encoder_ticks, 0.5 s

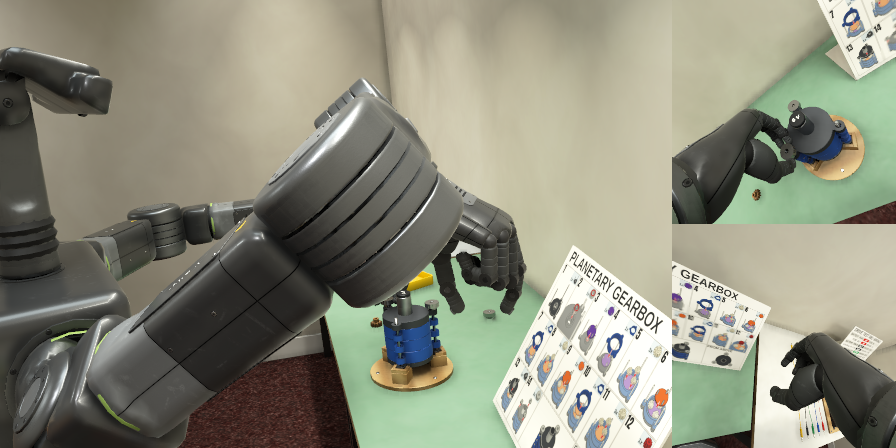R joints 143 45 -112 116 -88 102 -74, 415 -239 353, 0 0 -100, 70 -71 0, 21, tips 15 22 124, 15 72 126, 6 44 74, -10 40 66, -22 39 59. L joints 88 54 -86 75 87 -53 1, 614 340 142, 0 0 -100, -94 34 0, 22, tips 14 -28 124, 24 -64 125, 7 -65 125, -10 -43 56, -22 -42 51. Torso joints 293. Base. Camera 1 -808 628, 40 88 -24, 89 -44 -12
3671,2560,775,3369,1046,3205,1206,21,15,22,124,15,72,126,6,44,74,-10,40,66,-22,39,59,3052,2664,1070,2900,3036,1444,2059,22,14,-28,124,24,-64,125,7,-65,125,-10,-43,56,-22,-42,51,293,0,0,2048

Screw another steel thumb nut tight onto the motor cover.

3671,2560,775,3368,1045,3204,1205,21,15,21,124,15,71,126,6,44,74,-10,40,66,-21,39,59,3084,2588,1019,2982,2667,1184,2879,27,16,-26,124,24,-67,126,7,-67,125,-10,-43,56,-21,-42,51,293,0,0,2048
